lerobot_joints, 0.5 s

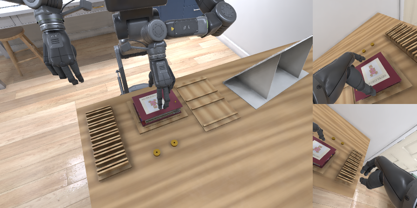R joints 95 75 -95 128 -121 67 -120, 422 -289 197, 0 0 -100, 100 1 0, 10, tips 15 34 124, 24 59 125, 7 59 125, -10 40 66, -22 39 60. L joints 63 13 -79 98 28 -90 86, 473 -43 81, -1 -10 -100, -99 -11 3, 96, tips 15 12 123, 24 -103 125, 6 -106 125, -10 -40 67, -22 -39 60. Torso joints 324. Base. Camera 870 -165 556, -59 18 -79, 30 96 0
{"right_j1.pos": 94.8, "right_j2.pos": 75.0, "right_j3.pos": -94.8, "right_j4.pos": 128.4, "right_j5.pos": -121.4, "right_j6.pos": 67.3, "right_j7.pos": -120.4, "right_grip.pos": 11, "right_thumb_x.pos": 15.3, "right_thumb_y.pos": 34.2, "right_thumb_z.pos": 124.4, "right_index_x.pos": 24.2, "right_index_y.pos": 59.1, "right_index_z.pos": 125.4, "right_middle_x.pos": 6.8, "right_middle_y.pos": 59.4, "right_middle_z.pos": 125.2, "right_ring_x.pos": -10.0, "right_ring_y.pos": 40.3, "right_ring_z.pos": 66.2, "right_little_x.pos": -21.7, "right_little_y.pos": 39.3, "right_little_z.pos": 59.6, "left_j1.pos": 62.9, "left_j2.pos": 12.7, "left_j3.pos": -78.9, "left_j4.pos": 97.8, "left_j5.pos": 27.9, "left_j6.pos": -89.7, "left_j7.pos": 86.4, "left_grip.pos": 100, "left_thumb_x.pos": 15.2, "left_thumb_y.pos": 12.1, "left_thumb_z.pos": 122.8, "left_index_x.pos": 23.6, "left_index_y.pos": -103.3, "left_index_z.pos": 125.1, "left_middle_x.pos": 6.0, "left_middle_y.pos": -106.1, "left_middle_z.pos": 125.5, "left_ring_x.pos": -10.1, "left_ring_y.pos": -40.0, "left_ring_z.pos": 66.5, "left_little_x.pos": -21.7, "left_little_y.pos": -38.6, "left_little_z.pos": 59.6, "t1.pos": 324.5, "forward.pos": 0.0, "left.pos": 0.0, "turn_left.pos": 0.0}

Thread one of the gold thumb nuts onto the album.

{"right_j1.pos": 94.8, "right_j2.pos": 75.0, "right_j3.pos": -94.7, "right_j4.pos": 128.5, "right_j5.pos": -121.4, "right_j6.pos": 67.3, "right_j7.pos": -120.3, "right_grip.pos": 10, "right_thumb_x.pos": 15.9, "right_thumb_y.pos": 34.5, "right_thumb_z.pos": 124.5, "right_index_x.pos": 24.2, "right_index_y.pos": 59.1, "right_index_z.pos": 125.4, "right_middle_x.pos": 7.1, "right_middle_y.pos": 60.0, "right_middle_z.pos": 125.0, "right_ring_x.pos": -10.0, "right_ring_y.pos": 39.9, "right_ring_z.pos": 66.0, "right_little_x.pos": -21.3, "right_little_y.pos": 38.5, "right_little_z.pos": 58.8, "left_j1.pos": 62.9, "left_j2.pos": 12.8, "left_j3.pos": -78.9, "left_j4.pos": 98.0, "left_j5.pos": 27.8, "left_j6.pos": -89.8, "left_j7.pos": 86.4, "left_grip.pos": 100, "left_thumb_x.pos": 15.6, "left_thumb_y.pos": 12.2, "left_thumb_z.pos": 122.7, "left_index_x.pos": 23.9, "left_index_y.pos": -105.5, "left_index_z.pos": 124.2, "left_middle_x.pos": 6.0, "left_middle_y.pos": -106.1, "left_middle_z.pos": 125.5, "left_ring_x.pos": -10.2, "left_ring_y.pos": -40.1, "left_ring_z.pos": 66.3, "left_little_x.pos": -20.8, "left_little_y.pos": -38.4, "left_little_z.pos": 60.4, "t1.pos": 324.5, "forward.pos": 47.4, "left.pos": 3.8, "turn_left.pos": 0.6}
